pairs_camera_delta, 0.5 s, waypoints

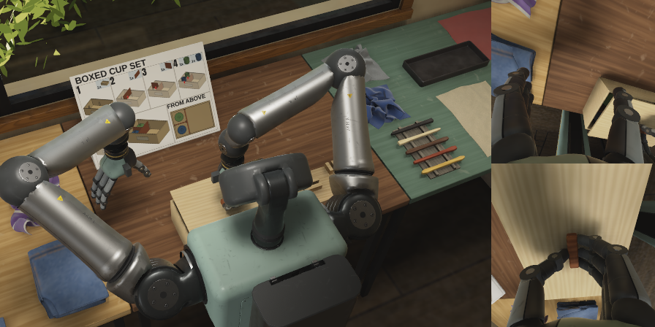R -41 94 1724, -5 63 77, 43 71 -55, 10, tips 0 -14 144, 23 14 146, 0 14 146, -23 14 146. L -328 60 1667, -5 61 79, 78 -46 41, 126, tips 0 76 145, 23 -74 147, 0 -74 147, -23 -74 147. Base. Camera 1554, 5 -62 -78

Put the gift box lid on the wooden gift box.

R: position x=+0 y=+13 z=+5 rotation rx=-0.2 ry=+0.0 rz=+0.0 grip=-10 thumb thumb_x=+0 thumb_y=+21 thumb_z=-10 index index_x=+0 index_y=-11 index_z=-4 middle middle_x=+0 middle_y=-11 middle_z=-5 ring ring_x=+0 ring_y=-11 ring_z=-4 | L: position x=+0 y=+0 z=+0 rotation rx=+0.0 ry=-0.1 rz=+0.0 thumb thumb_x=+0 thumb_y=+0 thumb_z=+0 index index_x=+0 index_y=+0 index_z=+0 middle middle_x=+0 middle_y=+0 middle_z=+0 ring ring_x=+0 ring_y=+1 ring_z=+0 | base forward=+0 left=+0 turn_left=+0.0
